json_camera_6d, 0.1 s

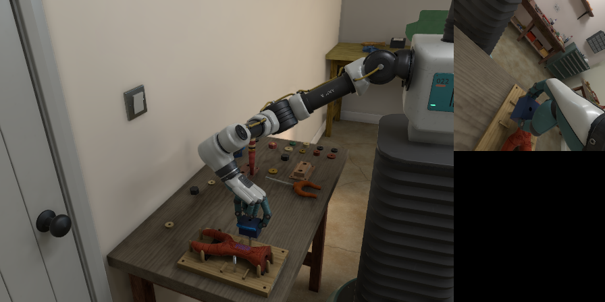R 67 192 1054, -1 95 32, 90 14 -40, 47, tips 16 14 124, 24 77 126, 7 77 125, -10 43 56, -22 42 50. Base. Camera 755, -4 -90 -44
{"arm": {"position": [0.067, 0.192, 1.054], "rotation": [0.428, -0.286, 0.857, 0.904, 0.142, -0.403], "gripper": 0.047, "thumb": [0.016, 0.014, 0.124], "index": [0.024, 0.077, 0.126], "middle": [0.007, 0.077, 0.125], "ring": [-0.010, 0.043, 0.056], "little": [-0.022, 0.042, 0.050]}, "base": [0.000, 0.000, 0.000]}

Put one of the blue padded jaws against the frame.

{"arm": {"position": [0.067, 0.196, 1.056], "rotation": [0.428, -0.287, 0.857, 0.904, 0.142, -0.404], "gripper": 0.033, "thumb": [0.020, 0.059, 0.109], "index": [0.022, 0.053, 0.120], "middle": [0.006, 0.055, 0.118], "ring": [-0.011, 0.043, 0.056], "little": [-0.022, 0.042, 0.050]}, "base": [0.000, 0.000, 0.001]}
